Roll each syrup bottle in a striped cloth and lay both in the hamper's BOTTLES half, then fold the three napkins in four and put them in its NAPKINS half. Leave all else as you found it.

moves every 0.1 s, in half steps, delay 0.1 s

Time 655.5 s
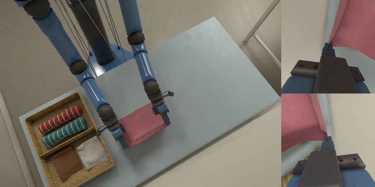C572 R471798271539562431530421446002e404770377 L529798303538562432469578554001e485767420

hold
hold
hold
hold
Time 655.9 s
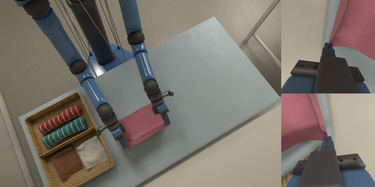C572 R471797271539562431530421446002e404770377 L528797303538562432469578554001e484767420

hold
hold
R495502511502500501500 L495502511
R488506523504500502500 L487506522504500502500
R483508534505500503500 L482510531505500503500
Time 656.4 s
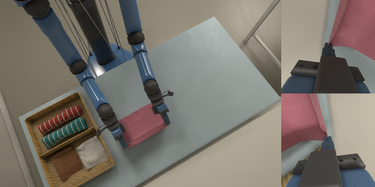C572 R470798271538562432530422446002e404771378 L528798304538562432469578554001e484768421

R480510539505500503500 L480510539505500503500
R478514543505500503500 L478514543505500503500
R478516543505500503500 L478516543505500503500
R478518540505500503500 L479520541505500503500
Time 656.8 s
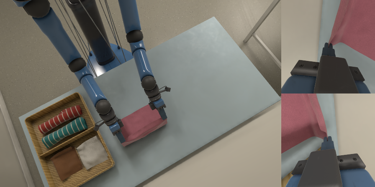C572 R466801281537566434532425443002e399776386 L523801313537566435467575557001e481774429

R478522540 L478522540
R478526540504500502500 L478524540504500502500
R478528540 L477526542
R478528540502500501500 L478528540504500502500
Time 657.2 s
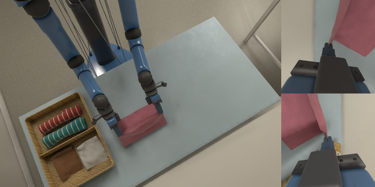C572 R461806290536568436533427441002e394780393 L518806322536568436466573559001e478778437

R478528538504500502500 L479530537
R480528535 L481528533504500502500
R484528532504500502500 L482528531504500502500
R485528530505500503500 L483528529505500503500
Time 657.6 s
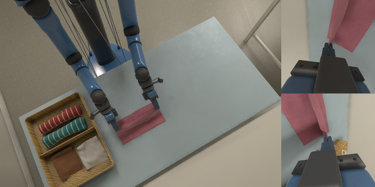C572 R456811297535570437534428439002e391783399 L514812329535570438465571561001e476781443

R483528529505500503500 L484528528
R485528526504500502500 L486526524504502502500
R489526521504500502500 L488526519504502502500
R494524513504500502500 L494524513504500502500
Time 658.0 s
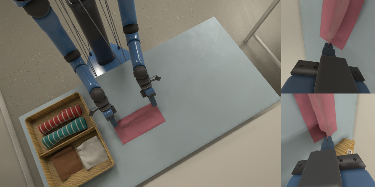C572 R453818304534572440535431437002e387784405 L510818335534573440464569563001e474783449

R497524505 L496524507
R498524504502500501500 L498524504502500501500
R498522504 L499522502502500501500
R499516502502500501500 L499516502502500501500
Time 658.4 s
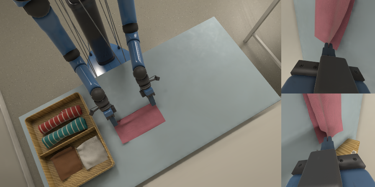C572 R452823305534574441536432436002e387785405 L509823337533574441464568564001e474783450

R499512502 L499512502
hold
R500502500
hold
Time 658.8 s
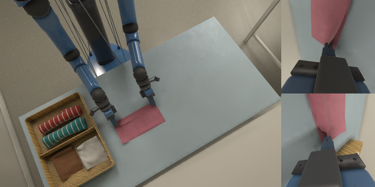C572 R452826306533574442536433435002e387785405 L509826337533574442464567565001e474783450

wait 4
L500498500
hold
hold
hold
R499502502504500502500 L499500502504500502500
R499504502507500504500 L499504502507500504500
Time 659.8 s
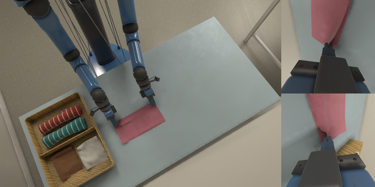C572 R452826306533574442536433435002e387785405 L509826337533574442463567565001e474783449

R500504500508500506500 L500506500509500504500
R500506500508500506500 L499506502509500504500
R500506500509500504500 L499506502509500504500
R499504502507500504500 L499504502509500504500
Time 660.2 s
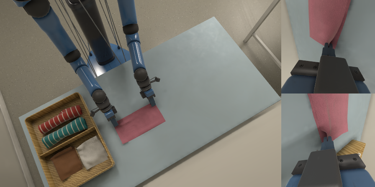C572 R452827306530579446539439431002e389784402 L509827337530579447461561569001e475782447

R495504506505500503500 L496504507
R491504513 L493504514
R490504520 L490502520
R488504523 L489502521
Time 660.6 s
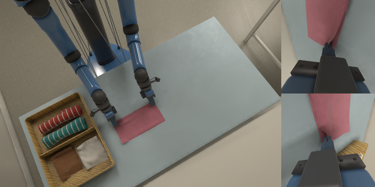C572 R451827307529581449540441430002e388784403 L509827339529581449460559570001e475782447

R487504521 L488502519
R490504515 L490502515
R496504509 L496502509
hold
